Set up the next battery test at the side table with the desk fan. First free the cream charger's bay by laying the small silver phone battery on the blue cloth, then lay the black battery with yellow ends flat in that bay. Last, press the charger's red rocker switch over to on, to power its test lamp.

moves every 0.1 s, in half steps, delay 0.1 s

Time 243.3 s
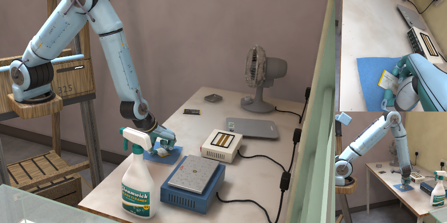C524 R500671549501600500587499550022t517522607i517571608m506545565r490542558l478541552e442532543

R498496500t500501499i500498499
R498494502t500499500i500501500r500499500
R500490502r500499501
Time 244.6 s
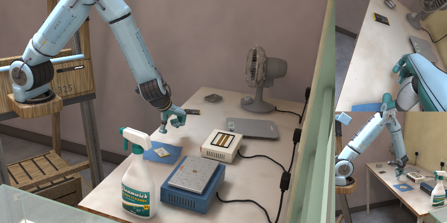C524 R509660576501600500568499573033t515514609i516580610m506544574r490541565l479540558e443527556

R545496640500466500500r500499501
R543496641500464500500
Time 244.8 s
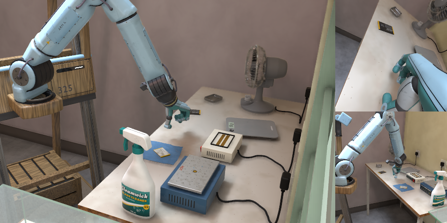C524 R513660587500600500562500579033t515514609i516580610m506544574r490541565l478540559e446528560

R543496639500464500500
R543496639500464500500
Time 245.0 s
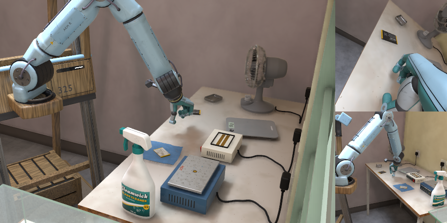C524 R517660598500600500554500584033t515514609i516580610m506544574r490540566l478540559e450530566

R543498639500466500500
R543498641500466498500
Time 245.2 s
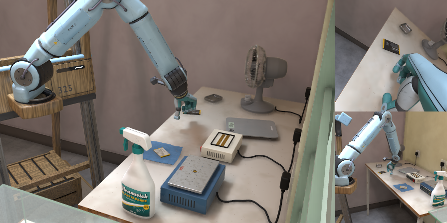C524 R521660608500600500545500589033t515514609i516580610m506544574r490540566l478540559e453532572

R543500641502464498500
R543502637502464498500
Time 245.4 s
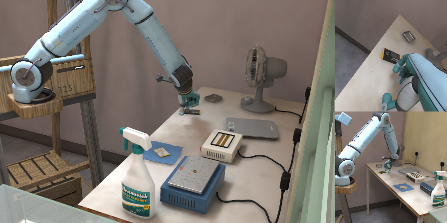C524 R524660619500600500537500593033t515514609i516580610m506544574r490540566l478540559e457535579

R539520623500464500500
R532538606500468500500
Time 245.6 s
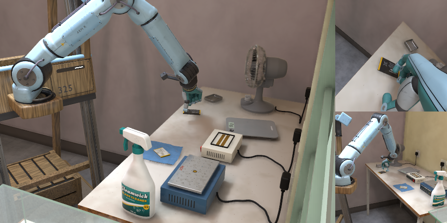C524 R528660630500600501527499596033t515514609i516580610m506544574r490540566l478540559e460538586

R523548577500474500500
R514546550500480500500e536558522
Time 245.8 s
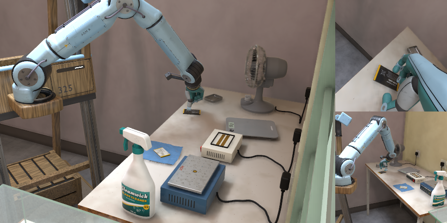C524 R531663638500600500519500598033t515514609i516580610m506544574r490540566l478540559e463543592

R508532527e524538508
hold
